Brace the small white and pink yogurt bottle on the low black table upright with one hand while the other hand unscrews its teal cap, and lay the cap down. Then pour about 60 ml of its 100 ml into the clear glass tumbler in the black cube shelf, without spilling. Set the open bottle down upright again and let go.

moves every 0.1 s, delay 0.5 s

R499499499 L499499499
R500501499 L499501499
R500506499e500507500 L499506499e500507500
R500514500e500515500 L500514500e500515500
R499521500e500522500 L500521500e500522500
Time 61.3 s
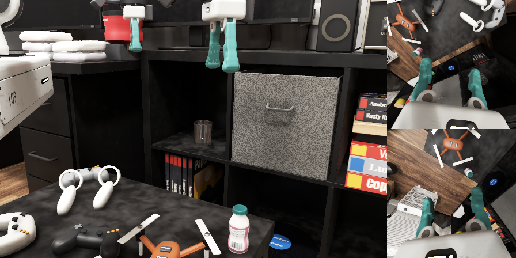C515 R508505372500600500475500597072e448416337 L460500446500600500475500597072e404407409

R499526500e501524501 L499526499e502524501
R499528499e502525501 L499529499e503524502
R499526499e501524501 L499526499e502524501
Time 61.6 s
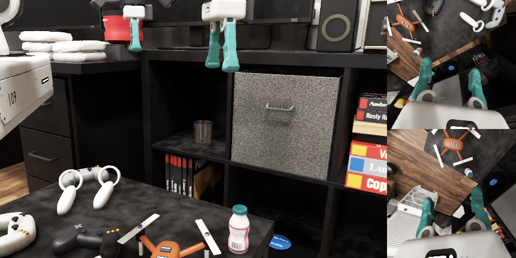C515 R508505372500600500475500597072e448416337 L460500446500600500475500597072e404407409

R499523499e500523500 L500523500e500523500
R499522499e500523500 L499521500e499523500
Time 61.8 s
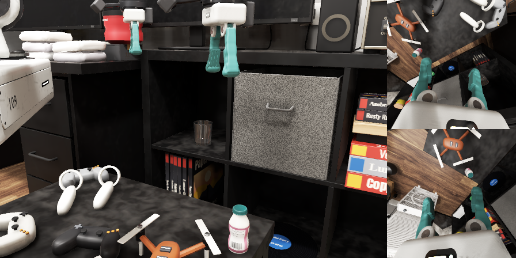C515 R508508372500600500475500597072e448418337 L460502446500600500475500597072e404410409

R500522499e500523500 L499522500e500523500
R500522500e500523500 L500521499e500523500
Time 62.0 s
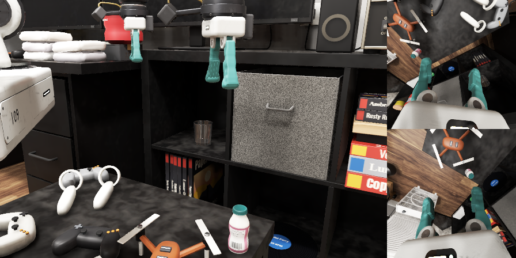C515 R508513372500600500475500597072e448423337 L460507446500600500475500597072e404414409

R499521500e500523500 L500521499e500523500
R499521500e500523500 L500521499e499523500
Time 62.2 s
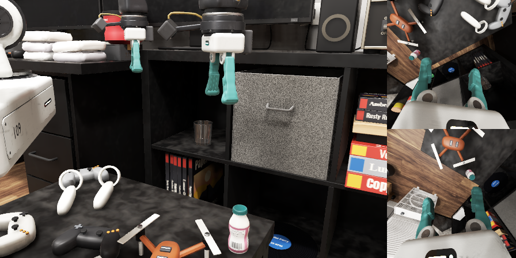C515 R508518372500600500475500597072e449427338 L460513446500600500475500597072e405419409

R499523499e500523500 L499523500e500523500
R500522499e500523500 L499522500e500523500
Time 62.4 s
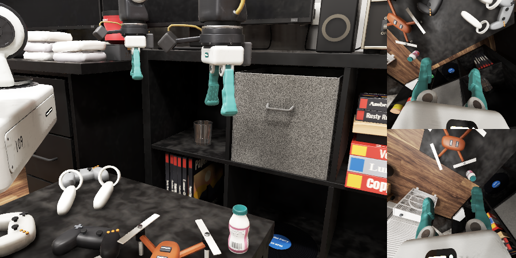C515 R508523372500600500475500597072e449432338 L460517446500600500475500597072e405423409

R500520499e499523499 L499519500e499523499
R500513500e498520498 L500513499e497521497
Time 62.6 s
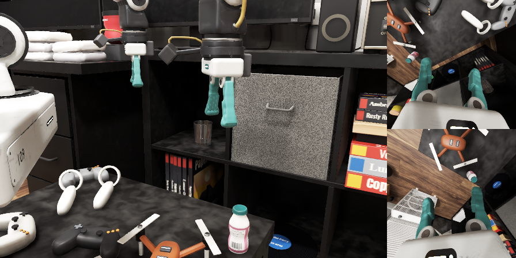C515 R508527372500600500475500597072e449436338 L460522446500600500475500597072e405428409

R499506500 L500506499e497512498
hold
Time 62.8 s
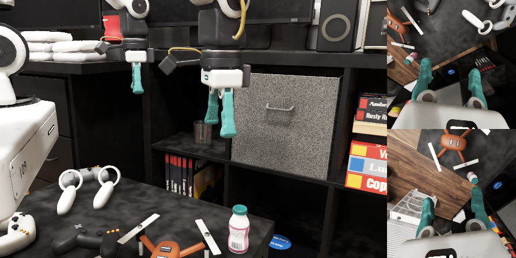C515 R508531372500600500475500597072e449441337 L460526446500600500475500597072e405432409

hold
hold
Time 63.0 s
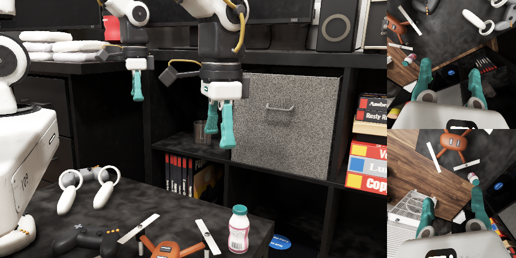C515 R508536372500600500475500597072e449445338 L460531446500600500475500597072e405437409

hold
hold
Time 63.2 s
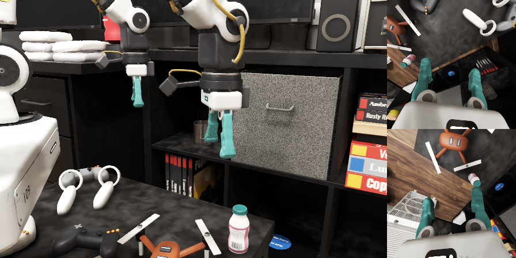C515 R508539372500600500475500597072e448449337 L460534446500600500475500597072e404441409

R500502501500505500500 L503504498502496499500
R501505503500511500497 L509509495505491498500
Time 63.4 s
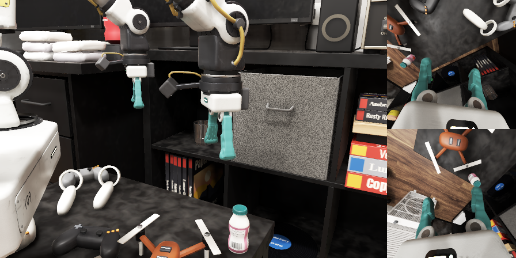C515 R508539372500600500475500597072e448450337 L460534446500600500475500597072e404442409

R503509506500518500500 L517518492509483496500
R503512507500524500495 L524525488510477494500
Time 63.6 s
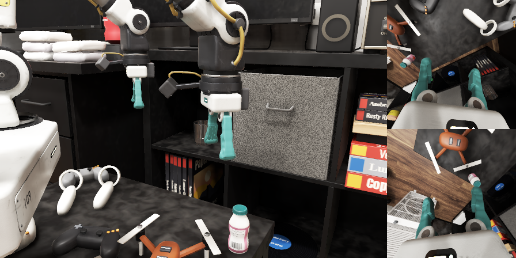C515 R508540372500600500475500597072e448450337 L460534446500600500475500597072e404442409

R503515509500529500500 L531534485508472490500
R504516510500531499497 L536541483504470487497
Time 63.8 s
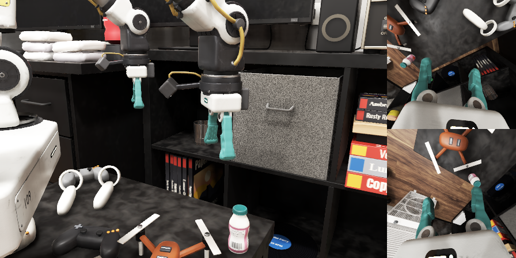C515 R508540372500600500476500597072e448450337 L460534446500600500475500597072e404442409

R504516511500532499500 L541547482498470485500
R504516510501532499500 L544550482492470484496
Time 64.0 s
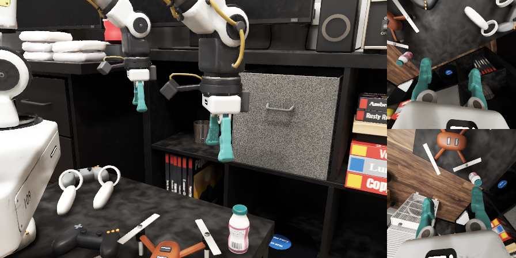C515 R508541373500600500484500599072e449450338 L462537445501600504468497595072e405442409

R504516510501532500500 L544551482486472484500
R504516510500532500496 L542549482482473485500
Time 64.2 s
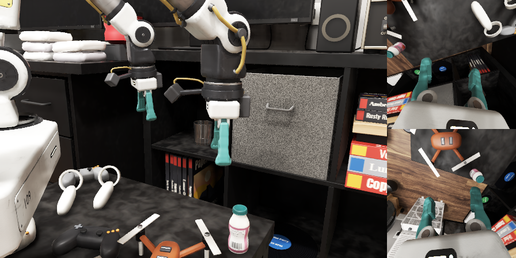C515 R509543375499600500501500600067e450452340 L467542443504599511453492588072e408442410

R504516510500532500500 L538543484478475488500
R503516511500532499500 L535536485475476491500
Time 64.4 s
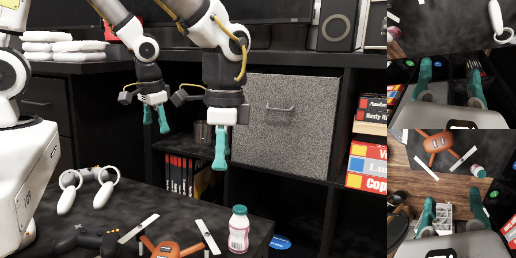C515 R510547377500600499522501597065e451453342 L475551440509598515436495576072e415444412

R504516511501532499500 L532529486473478494500
R504516510500532500496 L529524486471480497497
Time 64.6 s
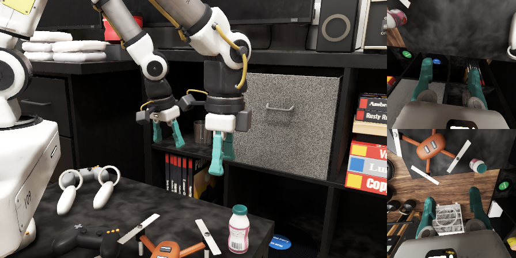C515 R510550379500600500543500590065e453455345 L483561436516598511422506562068e425447415

R504516510500532500500 L524518487469483499500
R504516510500532500500 L521513488467485500500
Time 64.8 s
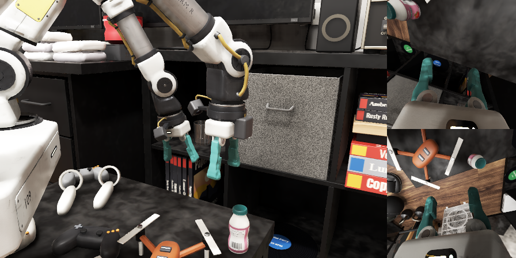C515 R511553381499600500561501579061e454458348 L491570433524597503414520546068e434453419

R504516511500533499500 L518509489466486500500e488552550
R505516511501532499496 L516507489466488500500
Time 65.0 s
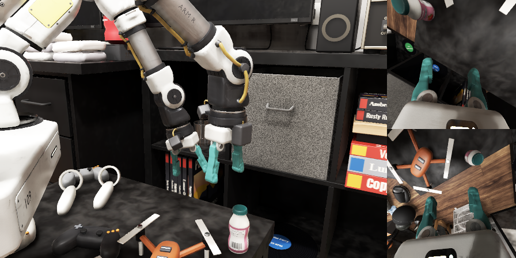C515 R512557383500600500576500565061e455460350 L498577430528595491409530528068e440460428

R505516512501532499500 L514506489465489500500
R507517514501532500500 L512505489465490500500
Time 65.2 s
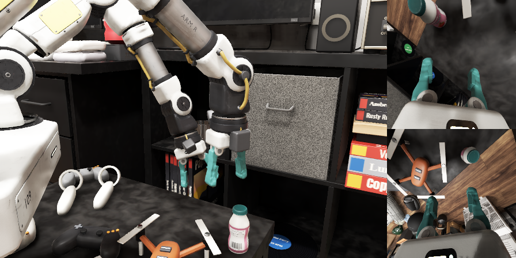C515 R513560385499600500588501547057e456463353 L503582427531592477407534510068e442467438

R509518517500532500500 L510506488465491500500
R511518520500531500500 L508507487465491500500
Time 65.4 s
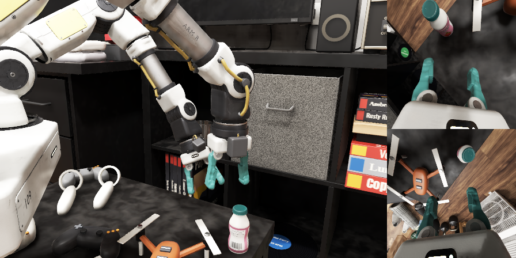C515 R514563387499600500596501527057e457465356 L507584425533586461406534494065e441476447

R511518521500530499500 L507509486466491500500
R511517521500526499500 L506511487469491500500
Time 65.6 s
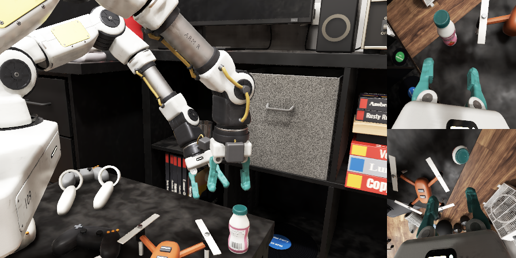C515 R515566390500600500600500506053e457469359 L510586423536576446407530480065e439486455

R509512516501519499500 L504509489476493499500
R507508511501513500500 L502506492483495499500
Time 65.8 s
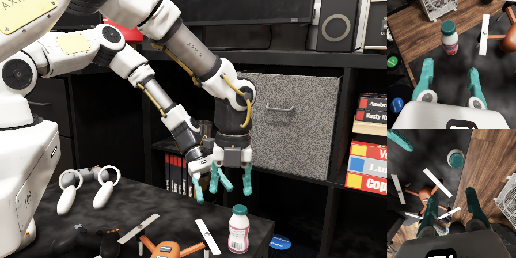C515 R516570393500600500599500484053e458472362 L512587421540562433408523467065e437496460

R504503505501507500500 L501502496
R502501502
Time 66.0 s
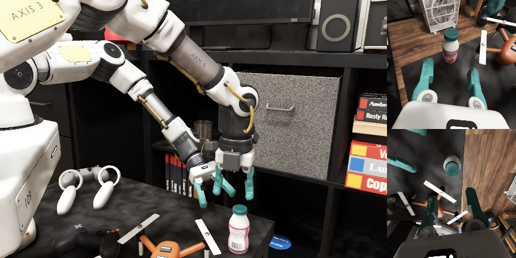C515 R519573396500600500593500464053e459478365 L514589418544546423410514458065e436507463

hold
hold
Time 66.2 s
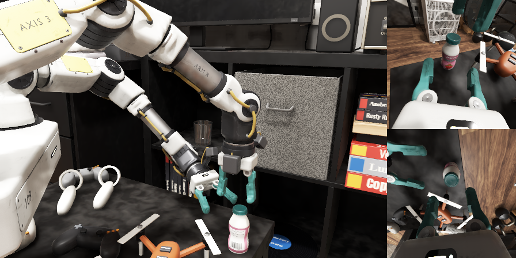C515 R521577401500600499586500449053e460484368 L515591416548531418413505451065e434517463

hold
hold
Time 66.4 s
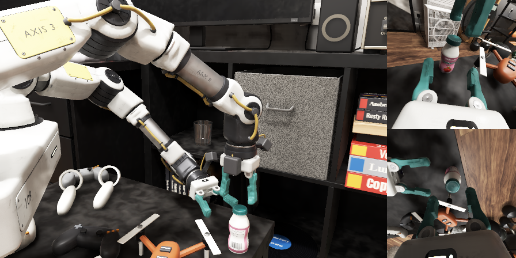C515 R522578403500600500582500442053e461487369 L515592414550522416414500449065e434524462

R499499499
R499498499 L499498499
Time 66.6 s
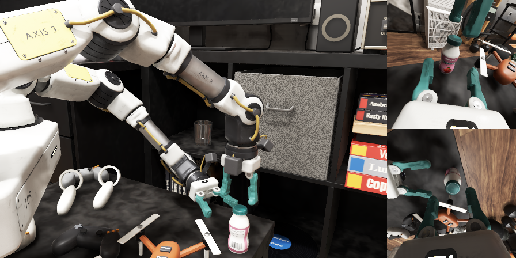C515 R522578403500600500581500441053e462489369 L515592414551521416414500448065e433525462

hold
hold
L500499499499500500500
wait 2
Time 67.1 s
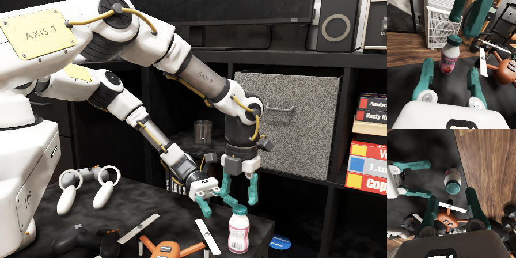C515 R522578403500600500581500442053e462489369 L515592414551521416415500448065e433526462

R500502499 L503502494
R500504499 L507506488
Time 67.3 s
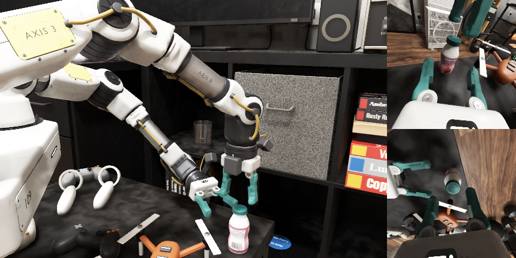C515 R522578403500600500581500442053e462488369 L515592414551521417415500448065e433525462

R500507499 L511510482
R500508499 L514512479
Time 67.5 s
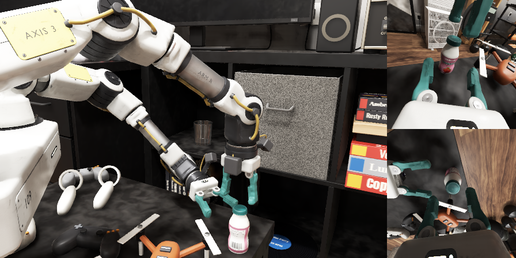C515 R522578403500600500581500442053e462488369 L515592414551521416415500448065e433525462

R500510499 L515514477
R501509499500500499500 L515514478
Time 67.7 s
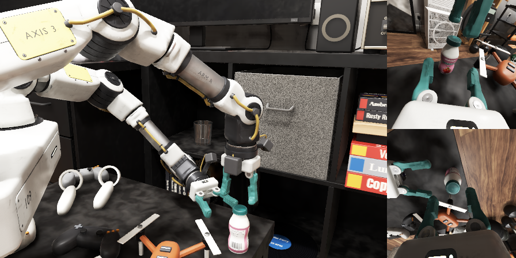C515 R522578403500600500581500442053e462488369 L515592414551521416415500448065e433526462

R501509500 L512511482
R501508500 L509507486501499500460
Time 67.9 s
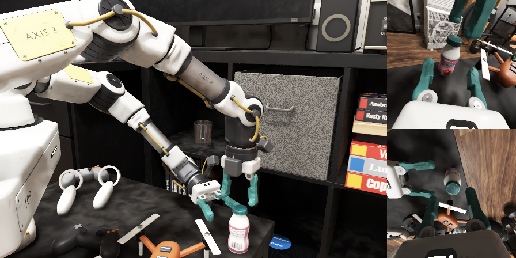C515 R522579403500600500581500442053e462489369 L517594411551520416414500448065e435527461

R500507499 L504504491501500500460
R500505499 L502501497500500500460
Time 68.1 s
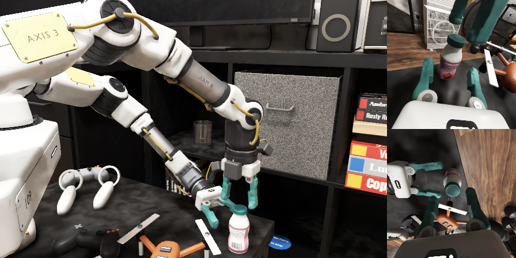C515 R522581403500600500581500442053e462490369 L520596407550520416414500448065e437530458

R500503499
L500499499500500500460
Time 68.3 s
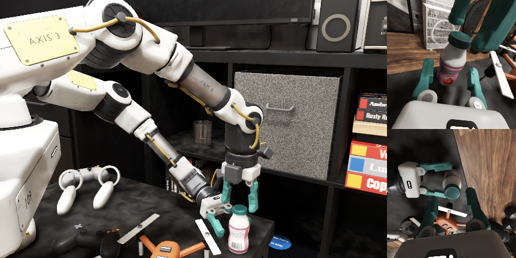C515 R523583403500600500581500442053e463491369 L523599403550520416414500449065e440533454

L499499499500500499461
R499499499500500500460
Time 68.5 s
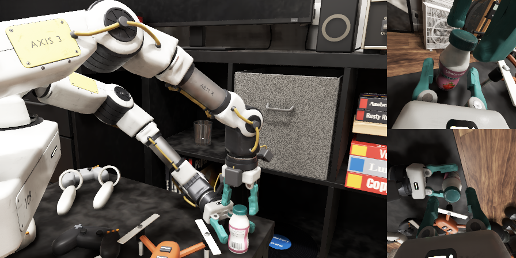C515 R523585403500600500581500442053e463493370 L524601401551521416414500448065e442535452

R499499500500500500460
R499499500500500500460
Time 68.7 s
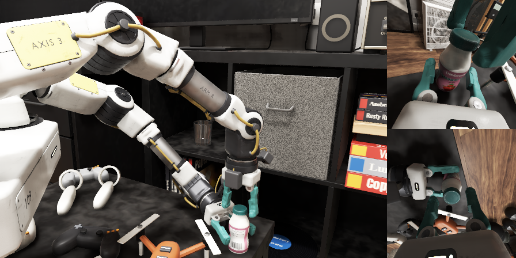C515 R523586403500600500581500442053e463494370 L525601401550521416414500448048e443535451

hold
R500499499500500500460
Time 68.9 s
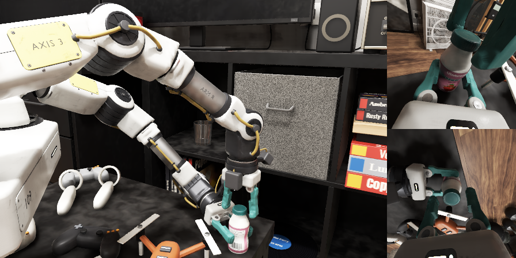C515 R523586403500600500581500442053e464494370 L525601400550521416414500448038e443535451

R500499499500500500490
R500499499500498500490
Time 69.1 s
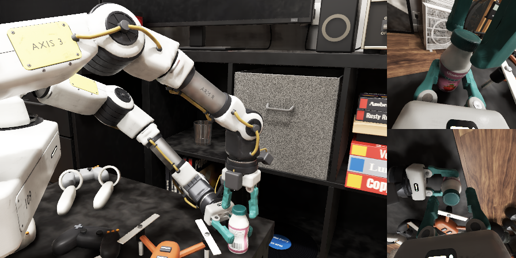C515 R523586403500600500581500442053e464494370 L524601400551520416414500448038e442535451

R500499499500488500490
R500499499500476500500
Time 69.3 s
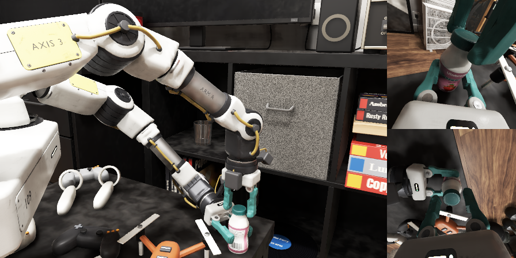C515 R523586403500600500581500442033e464494370 L524601400551520416414500448038e442535451

R499499499500459500500
R499499499500448500500
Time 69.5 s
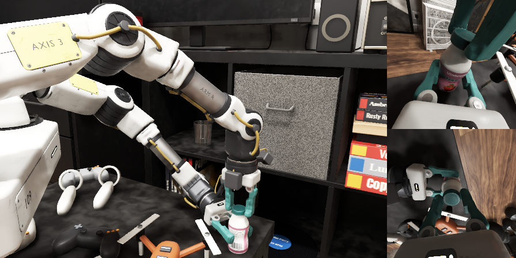C515 R523586403500600500581500442032e464494370 L524601400551520416414500448038e442535451

R499499499500441500500
R500499499500441500500
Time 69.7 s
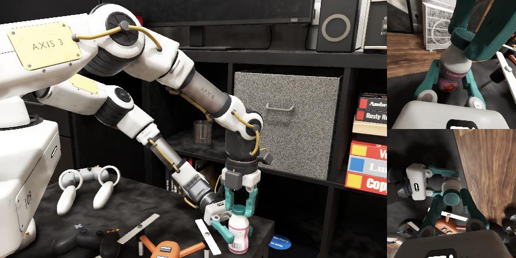C515 R523586403500600500582500443032e464494370 L525601400551520416415500448038e442535451

R500499499500441500500
R500499499500441500500
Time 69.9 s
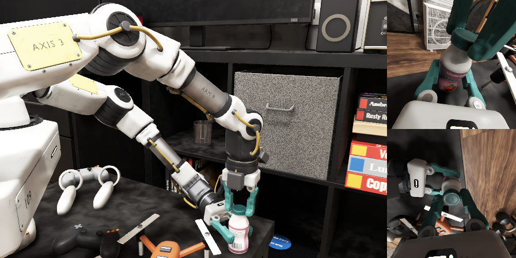C515 R523586403500600500591500458032e464494369 L525601400551520417415500448038e442535451

R500499500500440500500
R500498500500440501500
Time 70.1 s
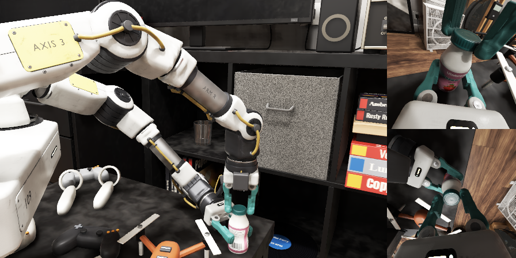C515 R523586403500600500600500494032e465493368 L524601400551520416415500448038e442535451

R500498500500440501500 L499499500501500500500
R500498499501440501500
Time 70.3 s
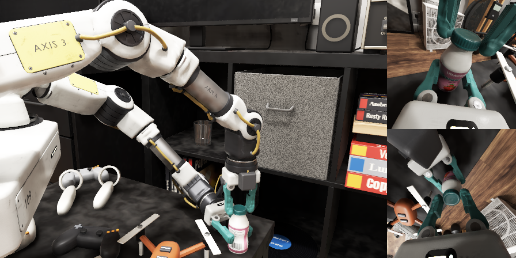C515 R523586403501600499595500532032e466493367 L524601400551520416414500448038e442535451

R499498499500441500500
R500498499500441500500
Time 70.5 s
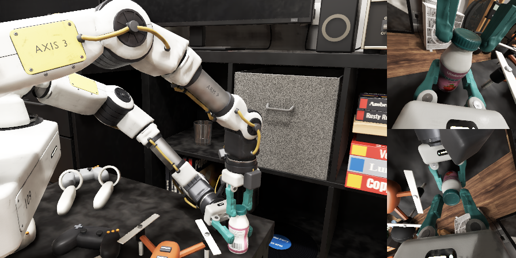C515 R523586403501600499575500566032e468492365 L524601400551520416414500448038e442535451

R500499500500441500500 L500499499
R500498499500440501500
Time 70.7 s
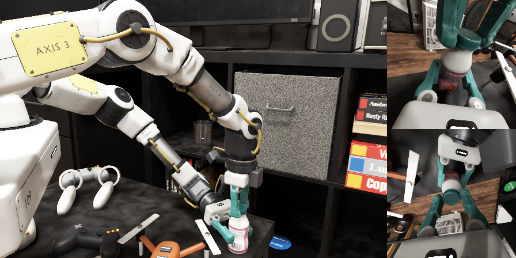C515 R523586403501600499544500590032e469492364 L524601400551520416414499448038e442535451

R499498499499440500500 L500499499500500499500
R499498500499440500500
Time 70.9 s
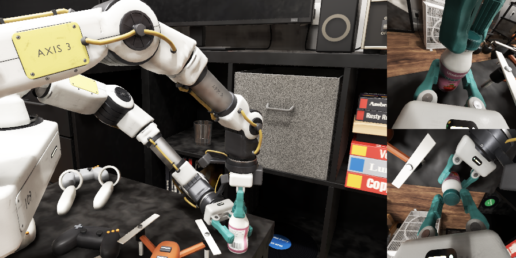C515 R523586403500600500505500600032e470491362 L524601401551521416415499448038e442535451

R499498500500441500500
R499499500500442501500
